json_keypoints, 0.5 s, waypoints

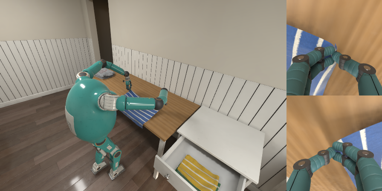R 611 -246 884, 24 19 -95, -93 33 -17, 0, tips 0 -5 144, 12 5 146, -12 3 145. L 586 267 887, 22 -1 -97, 94 28 21, 0, tips 0 5 143, 12 -7 145, -12 -7 145. Base. Camera -312 -842 1666, 62 59 -52, 71 -70 5
{"right": {"points": [581.9, -269.5, 998.4, 620.1, -249.6, 886.0, 601.5, -243.1, 882.6], "thumb": [0.0, -5.4, 144.3], "index": [11.5, 4.8, 146.0], "middle": [-11.5, 3.0, 145.4]}, "left": {"points": [559.3, 268.7, 1003.5, 595.4, 270.3, 888.7, 576.7, 264.7, 884.4], "thumb": [0.0, 4.9, 143.3], "index": [11.5, -6.9, 145.1], "middle": [-11.5, -6.9, 145.1]}, "base": [0.0, 0.0, 0.000]}

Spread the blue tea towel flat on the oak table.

{"right": {"points": [580.9, -269.5, 998.8, 619.2, -249.5, 886.4, 600.6, -243.0, 883.0], "thumb": [0.0, -2.5, 142.6], "index": [11.5, 1.6, 144.6], "middle": [-11.5, 1.1, 144.1]}, "left": {"points": [558.3, 268.7, 1003.9, 594.5, 270.3, 889.1, 575.8, 264.6, 884.9], "thumb": [0.0, -2.5, 140.0], "index": [11.5, 0.1, 142.1], "middle": [-11.5, 0.1, 142.1]}, "base": [70.9, 0.0, -0.003]}
